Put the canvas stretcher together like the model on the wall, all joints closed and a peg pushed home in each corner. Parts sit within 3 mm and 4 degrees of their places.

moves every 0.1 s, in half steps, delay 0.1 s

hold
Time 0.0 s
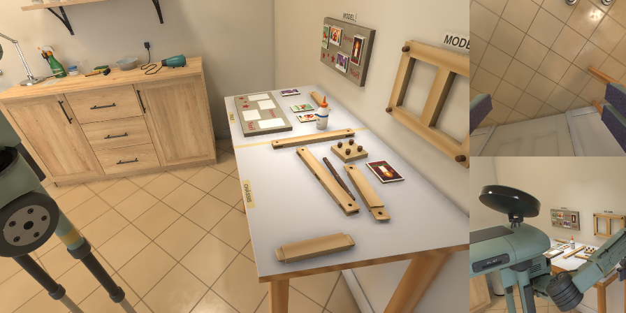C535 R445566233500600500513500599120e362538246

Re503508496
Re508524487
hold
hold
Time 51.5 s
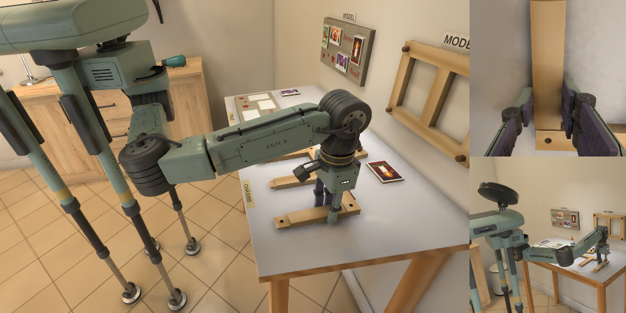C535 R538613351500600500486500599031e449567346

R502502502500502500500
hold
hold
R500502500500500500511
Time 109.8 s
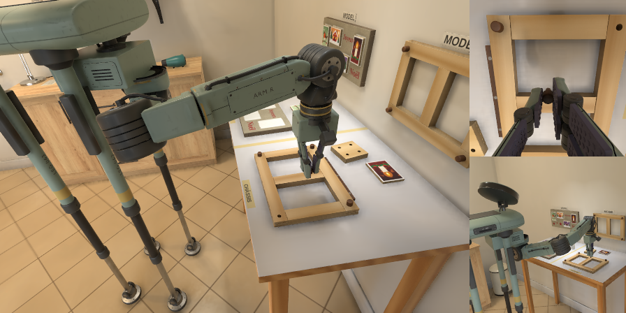C535 R528597367501600500401501490012e438549346

R425504423
R439506438
R455512454
R474514471
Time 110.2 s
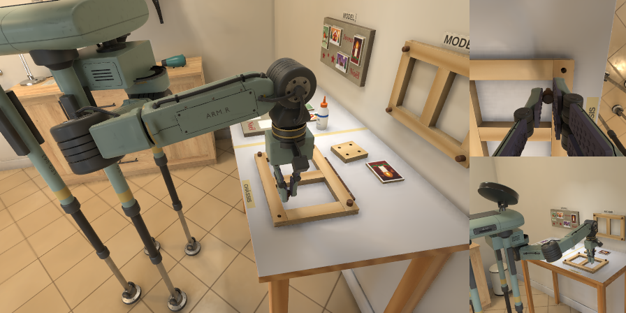C535 R513598352501600501401501490012e423552345

R486512486
hold
hold
hold
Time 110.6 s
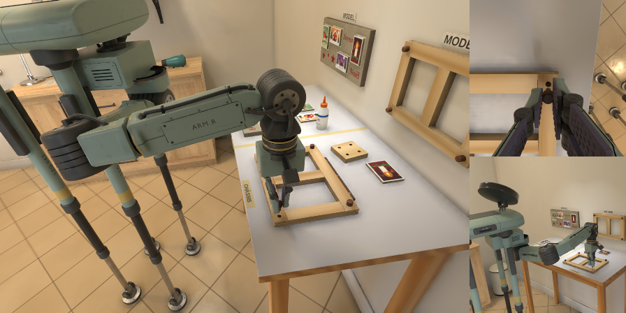C535 R510600349500600500401500490012e421553344

hold
R500506500
R500512498
R500518498e500500500
R500520500
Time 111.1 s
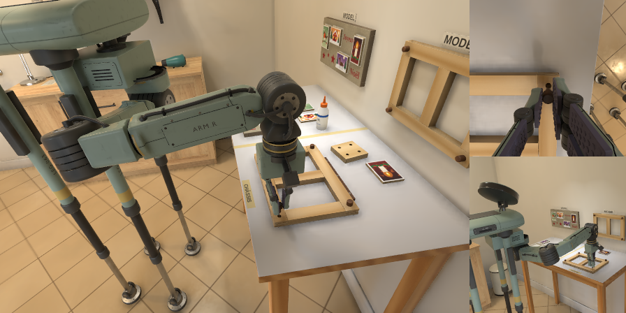C535 R510603349500600500401500490012e421554344

R498522500
R500522500
R500522502
R500526502
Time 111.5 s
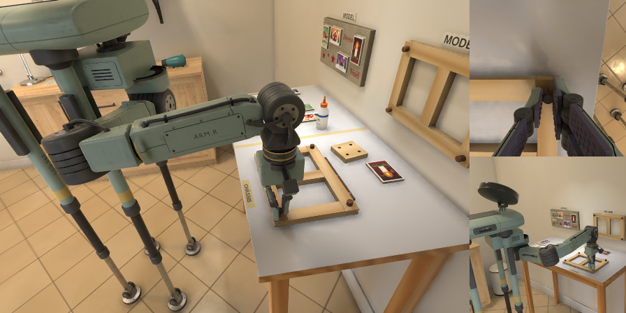C535 R510607349500600500401500489012e420556344

R500532502
R500532500
R500526500
R500530500
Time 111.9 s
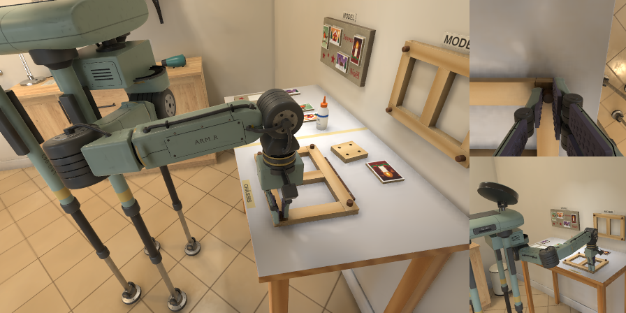C535 R510609349501600500401501490011e420558344

hold
hold
R500520500
R500512500
R500504500e496496501
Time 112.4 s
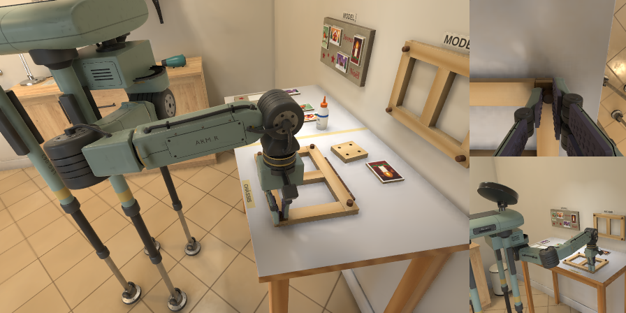C535 R510609349500600500401500489011e420558344

R500498500
R500496500
hold
hold
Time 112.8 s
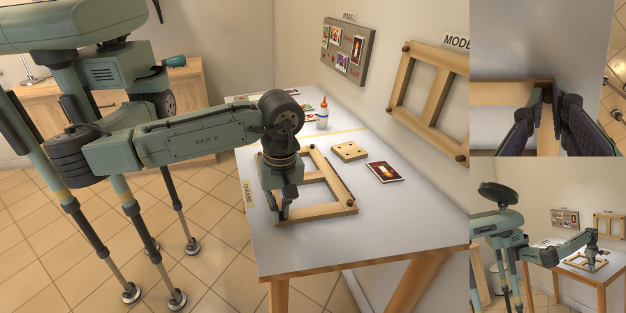C535 R510609349500600500401500489011e420557344

hold
R500500500500500500510
R500502500
hold
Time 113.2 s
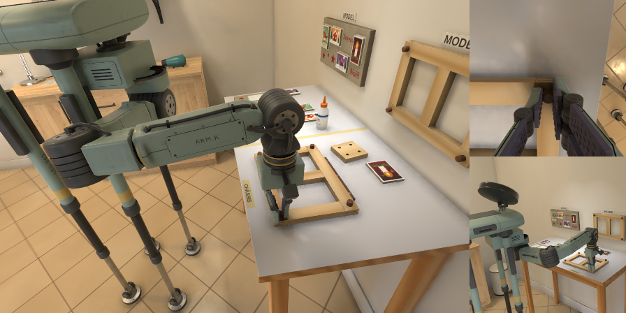C535 R510609349500600500401500489017e420557344

R500504500500500500508
hold
hold
hold
R498496500
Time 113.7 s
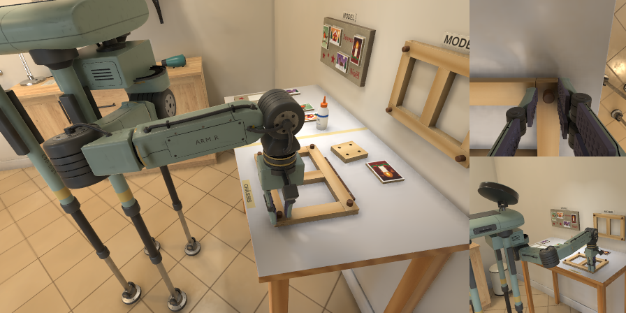C535 R510609349500600500401500489024e420557344

R498484500
R500466502
R504452503e505474505
R511432507e513462508
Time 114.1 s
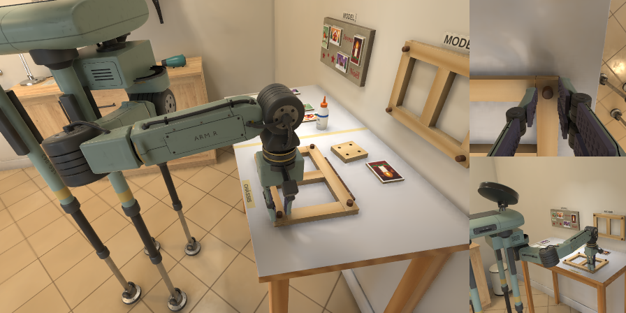C535 R510604349500600500401500489025e421554344

R515420510500500500540e522456511
R520422513500500500540e528456512
R520430515500500500540
R516448514500500500540
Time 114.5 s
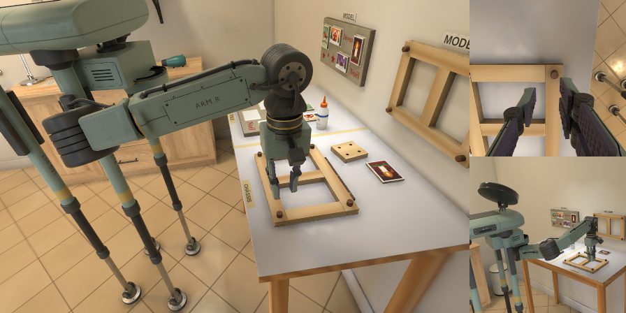C535 R514587352500600500401500490036e426545347

R511466509500500500540
R506486503500500500540
R502496502500500500540
R500500500500500500540
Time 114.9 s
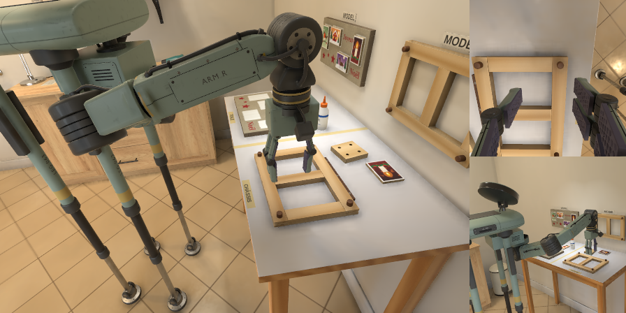C535 R516581353500600500401500490071e429543347

R500500500500500500540
R500502500500500500536
hold
hold
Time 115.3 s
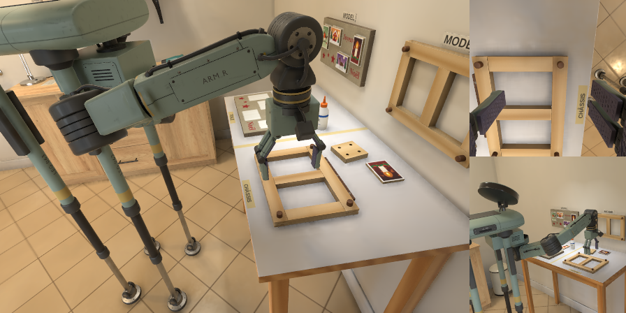C535 R516581353500600500401500490106e429543347

hold
hold
hold
hold
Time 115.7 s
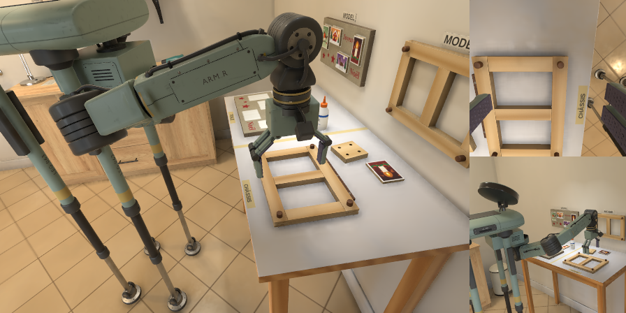C535 R516581353500600500401500490120e429543347

hold
hold
hold
hold
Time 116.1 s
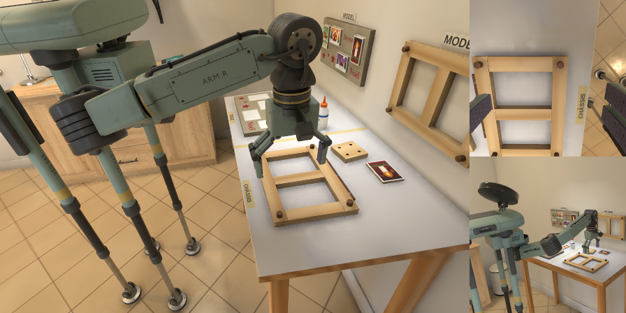C535 R516581353500600500401500490120e429543347

hold
hold
hold
hold
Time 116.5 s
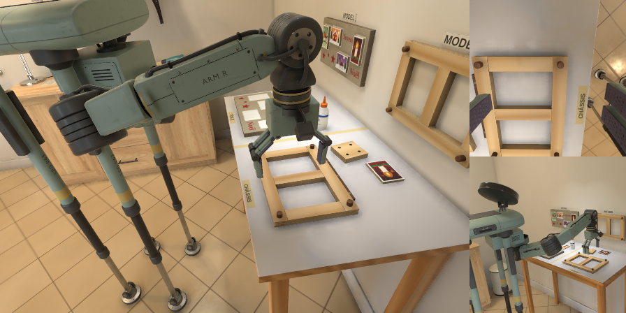C535 R516581353500600500401500490120e429543347

done
